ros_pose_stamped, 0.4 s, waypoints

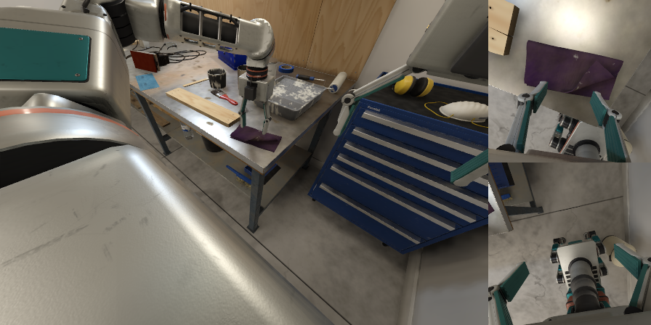R 419 6 1143, 0 0 -100, 0 -100 0, 144. L 549 374 956, 0 0 -100, 23 -97 0, 80. Camera 132 53 1320, 51 45 -74, 67 -75 0
right_pose: {position: {x: 0.4186, y: 0.0057, z: 1.1431}, orientation: {x: 1.000, y: 0.000, z: 0.000, w: 0.000}}
right_gripper: {position: 0.1439}
left_pose: {position: {x: 0.5491, y: 0.3742, z: 0.9560}, orientation: {x: -0.994, y: -0.113, z: 0.001, w: 0.001}}
left_gripper: {position: 0.0797}

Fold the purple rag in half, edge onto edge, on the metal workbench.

right_pose: {position: {x: 0.4188, y: 0.0056, z: 1.1430}, orientation: {x: 1.000, y: 0.000, z: -0.001, w: 0.000}}
left_pose: {position: {x: 0.5642, y: 0.3653, z: 0.9592}, orientation: {x: -1.000, y: 0.009, z: 0.000, w: 0.001}}
left_gripper: {position: 0.0597}
